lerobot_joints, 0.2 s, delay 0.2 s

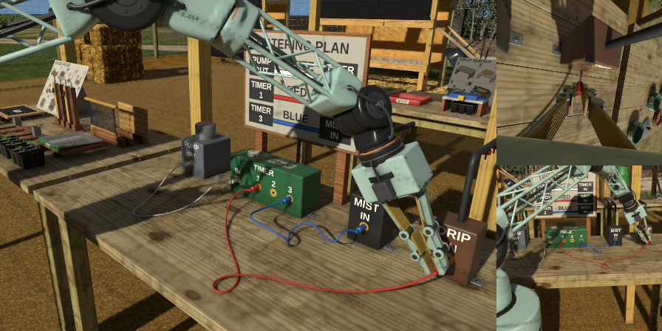R joints 87 67 55 -31 37 -15, -10 -1180 67, -29 -42 -86, -69 -53 49, 13. Torso joints 147. Base. Camera -683 -699 538, 93 -14 -34, -14 -99 1
{"j1.pos": 86.8, "j2.pos": 67.0, "j3.pos": 54.8, "j4.pos": -31.4, "j5.pos": 37.2, "j6.pos": -15.0, "grip.pos": 8, "t1.pos": 146.9, "forward.pos": 0.0, "left.pos": 0.0, "turn_left.pos": 0.0}

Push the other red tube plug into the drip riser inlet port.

{"j1.pos": 86.4, "j2.pos": 68.0, "j3.pos": 52.4, "j4.pos": -30.7, "j5.pos": 38.5, "j6.pos": -15.7, "grip.pos": 0, "t1.pos": 146.9, "forward.pos": 0.0, "left.pos": 0.0, "turn_left.pos": 0.0}
